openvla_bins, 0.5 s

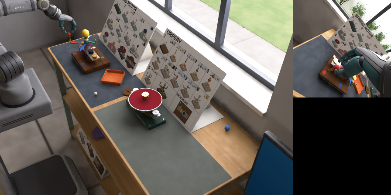R -409 -348 1711, 0 75 67, 88 -31 35, 22, tips 13 22 104, 20 56 105, 5 57 105. Base. Camera 1043, 0 -75 -66

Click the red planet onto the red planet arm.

128 127 127 128 128 128 53 128 131 128 128 125 128 128 126 128 128 128 128
